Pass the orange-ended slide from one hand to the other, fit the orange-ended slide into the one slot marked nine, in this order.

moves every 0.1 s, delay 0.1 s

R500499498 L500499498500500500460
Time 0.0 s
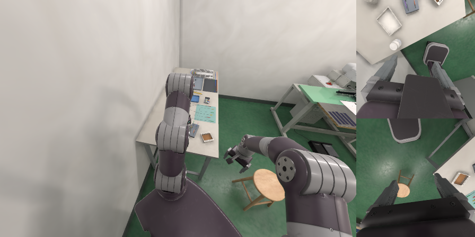C548 R579669318500600500438500578094e567563270 L510666379500600500562500422094e502554336

L501501500500499500460
L504505504501498500460
L509513509502496499472
L513520515502494499500
L518527521503492498500
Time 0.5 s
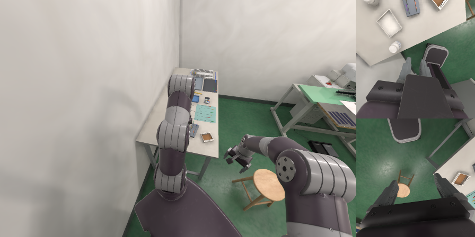C548 R579669318500600500438500578094e567563270 L514672384501600501567500426025e504559341

L522532526504490497500
L523535528505489497500
L523535529506489497500
L524535529507489496500
L524535529508488495500
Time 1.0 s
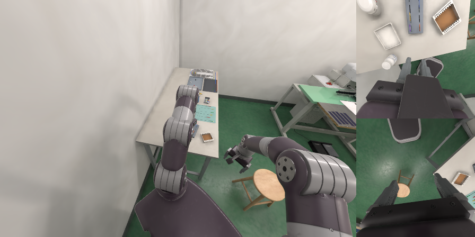C548 R579669317500600500438500578094e567563269 L526692399505599510580502440025e511579353

L523535528508488495500
L521534526508490495500
L518530522507492495500
L513525517505494496500
L508518511504496497500
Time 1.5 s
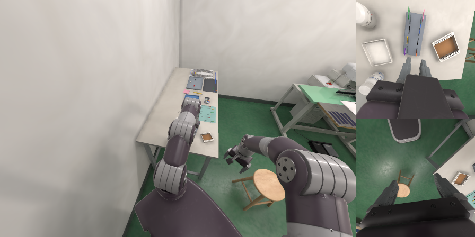C548 R579669317500600500438500578094e566563269 L537710412510597521590501456025e516600358

L504510505
L502504501
hold
hold
hold
hold
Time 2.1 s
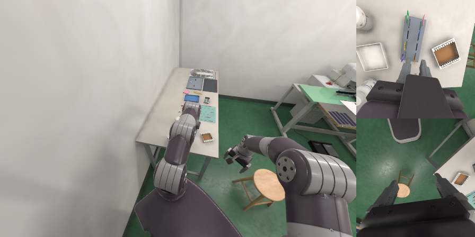C548 R579669317500600500438500578094e567563269 L538713414511597523590500457025e517603359

hold
hold
L499497498
L499497497
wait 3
L500501499
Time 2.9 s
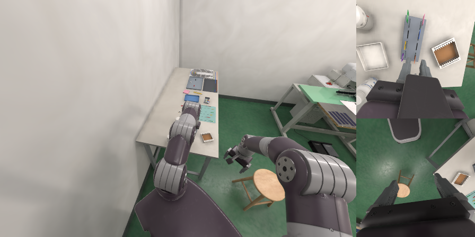C548 R579669317500600500438500578094e567563269 L538713414511597523590500457025e517603359

L500503498
L499506498500500499500
L499510499500500498500
L500512500
L500513500500499499500
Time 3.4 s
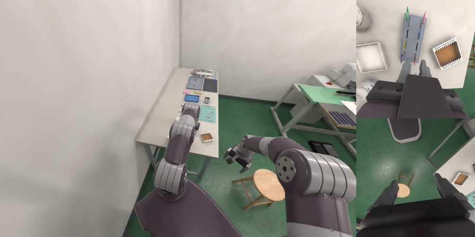C548 R579669317500600500438500578094e566563269 L538717414512597523590499457025e516606359

L501511500
L501508500
L501505500
L500502500
hold
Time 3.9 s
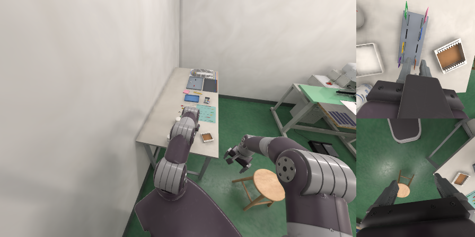C548 R579669317500600500438500578094e566563269 L538723415513597523591498458025e516613360

L500499499
hold
L500499498500501500474
hold
hold
hold
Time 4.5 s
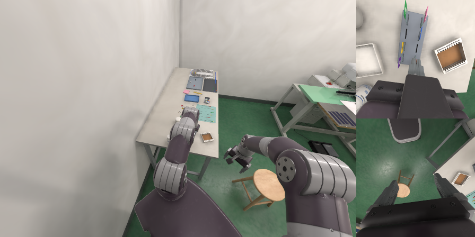C548 R579669317500600500438500578094e567563269 L538723415513597523590498457000e516613360

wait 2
R499498499502501500460 L500495499
R498497500503501499460 L499491499
R497494501505502499460 L499484498
R496491503508503499462 L499475499
R494489504510504498500 L499464498500499500500
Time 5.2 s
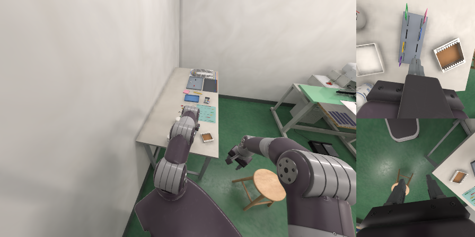C548 R578668318501600506440496580040e565560266 L538718415513596523590498457000e516607359

R493488505512505498500 L498456496501499500500
R493486506513505499500 L498451492504498500500
R493485506514505499500 L498450487507496500500
R493485506514505499500 L499451482510495498500
R492485506514505500500 L499453477512494496500
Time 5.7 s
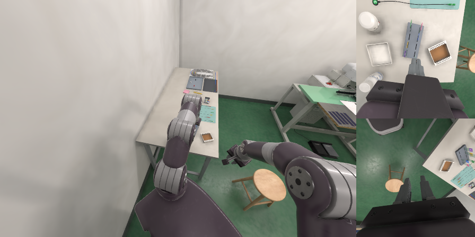C548 R575661322506595529447478582026e561554259 L537693411513594532592501461000e515581352

R493486506513504501500 L500458477512494493500
R493487506512504501500 L501464478511495491500
R493487506513504501500 L503467479510496489500
R492485507514504502500 L504468480508497486500
R491485506514504503500 L505469480506497483500
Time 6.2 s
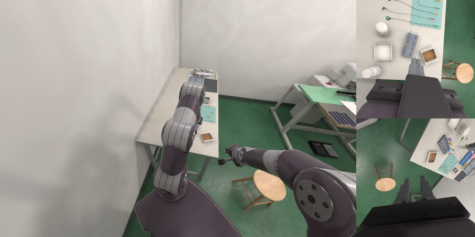C548 R571654327508587549453460579026e559551255 L537674401521583551595494470000e513565341

R491484506514504504500 L505472481503497482500
R491484506514504505500 L505475483500498481500
R491485506514503505500 L505477484499499480500
R491485505513502506500 L504478484497499480500
R491485505512502508500 L504479484496499481500
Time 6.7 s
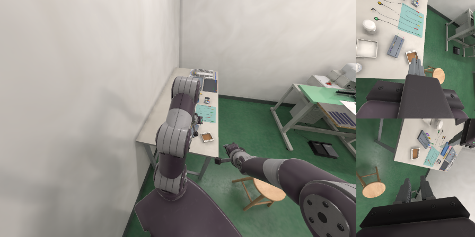C548 R567646331507572569463437568026e557549250 L539660392544570557590464474000e506556334

R492486504512502509500 L504479485495500481500
R492486504512501510500 L504479485493501481500
R492486504511501511500 L503480485492501481500
R492487504510500511500 L503480485492502482500
R491487504509500511500 L503480485491503483500
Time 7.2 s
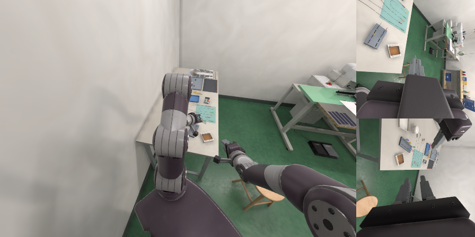C548 R562639334499555583478418553026e558549249 L541649385566556550572433481000e499551331

R492487503509499512500 L503480485490504483500
R492487502509499513500 L502481485489505484500
R493488502508499513500 L502481485488506485500
R493488503507498513500 L502481485487507487500
R493487503507497513500 L502481484487508488500
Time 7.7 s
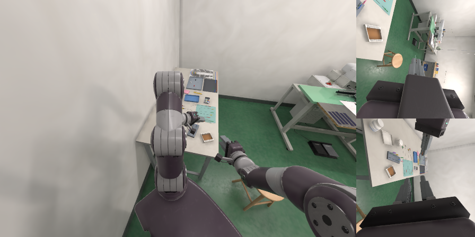C548 R558631337486537592500407538026e560550250 L542638376585542533546412494000e492549331

R493488502507497513500 L502481484487509489500
R492488502507497513500 L502482484487511491500
R492488502506496513500 L501483484486512493500
R493489502505495514500 L500483484486513495500
R494488502505495514500 L500483484487514497500
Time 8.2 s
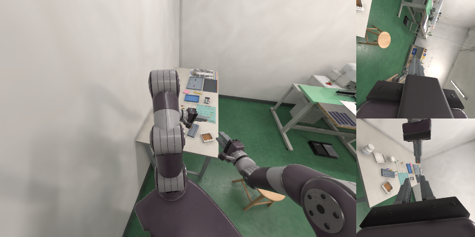C548 R553625339473521594521406527026e562553253 L542628368594533507532406511000e489548331

R494489501505495513500 L500484483488515499500
R494489501505495513500 L500485483489516502500
R494490500504495512500 L499486484489516504500
R494491500503495511500 L498488486490514505500
R495492500503495509500 L498489488492513505500
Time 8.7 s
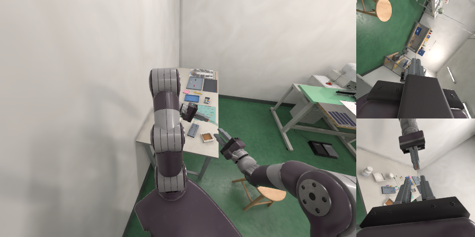C548 R550620340462507592540411523026e564555256 L542621361591534477538410521000e490547331

R497494499503496506500 L499491491494510504500
R498496499502498504500 L499495493496506503500
hold
L500498497500501500500
hold
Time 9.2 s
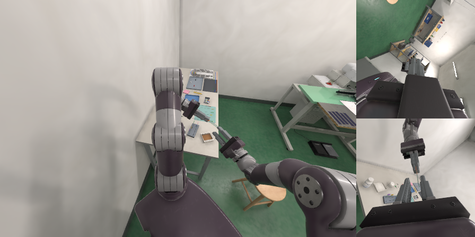C548 R549618341456499590548415523026e565557258 L541618357584537461548415523000e492547331

hold
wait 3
R500498497
hold
R500498497
hold
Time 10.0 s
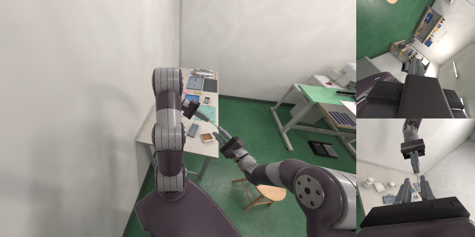C548 R549617341456499590548415522026e566557258 L542618357584537460548415523000e492547332

hold
hold
R499499500
R498498502499500500500
R497498505
R496497507499501499500
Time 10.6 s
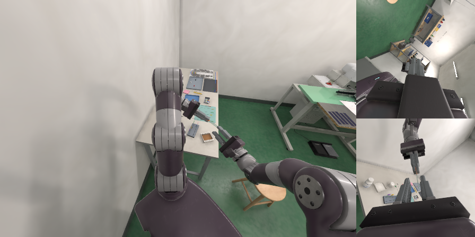C548 R548617342456500590548415523026e565557258 L542618357584537460548415523000e492547332

R495497509
R495498510
R495499509499500500500
R496499507
R498498504
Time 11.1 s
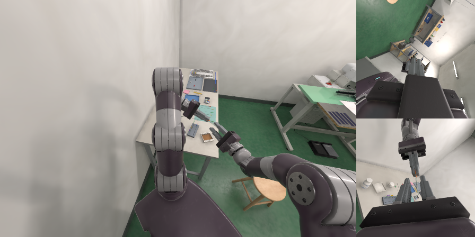C548 R546616348457502590547415524026e563557260 L542618357584537460548415523000e492547332

R499499501
hold
hold
R500500498500500500474
hold
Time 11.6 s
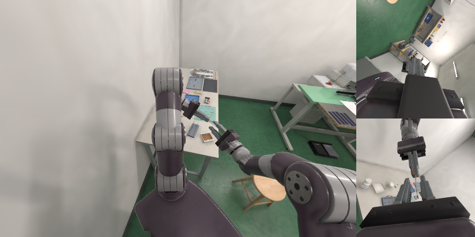C548 R545616349457502590547415524009e563557260 L542617357584537460548415523000e492547332

hold
R499499498
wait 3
L500499499500500500540
R500499498
L500499498
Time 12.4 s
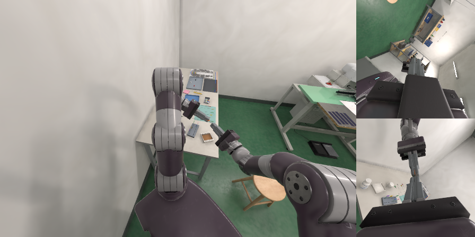C548 R545616349457502590547415524000e563557260 L542618357584537460548415523026e492547332

hold
hold
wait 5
L497497499
L493496501
L489494504
